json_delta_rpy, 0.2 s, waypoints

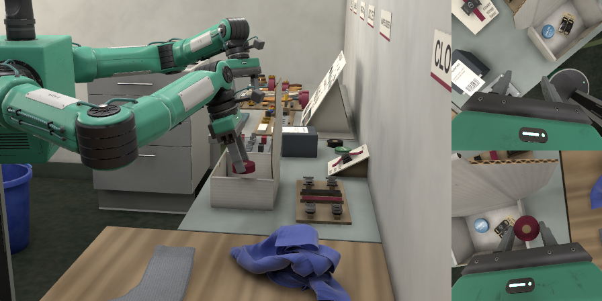R 607 -242 117, 32 -7 -94, -23 -97 -1, 53. L 643 109 197, 16 -30 -94, -88 -48 1, 65. Base. Camera 512 -1534 513, 4 96 -27, 100 -4 0

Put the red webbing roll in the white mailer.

{"right": {"position": {"x": -1.4, "y": 56.9, "z": 6.8}, "rotation": {"roll": 0.6, "pitch": 1.1, "yaw": 0.1}, "grip": 0.45}, "left": {"position": {"x": 0.1, "y": 0.0, "z": 0.2}}, "base": {"forward": -0.1, "left": -0.1, "turn_left": 0.0}}
